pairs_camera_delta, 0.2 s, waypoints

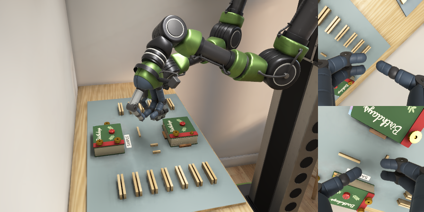R -26 43 1071, -1 88 47, 70 34 -63, 29, tips 0 -24 129, 12 23 130, -12 23 131. L -36 36 713, -9 95 29, -59 18 -79, 16, tips 0 17 129, 12 -16 131, -12 -16 131. Base. Camera 1484, 1 -88 -48

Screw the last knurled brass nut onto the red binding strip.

R: position x=-58 y=-23 z=+18 rotation rx=+0.4 ry=-8.8 rz=-4.2 grip=-1 thumb thumb_x=+0 thumb_y=+0 thumb_z=+1 index index_x=+0 index_y=-1 index_z=+0 middle middle_x=+0 middle_y=+0 middle_z=+0 | L: position x=+0 y=+0 z=+0 grip=-1 thumb thumb_x=+0 thumb_y=-1 thumb_z=+0 index index_x=+0 index_y=+0 index_z=+0 middle middle_x=+0 middle_y=+0 middle_z=+0 | base forward=+0 left=+0 turn_left=+0.0
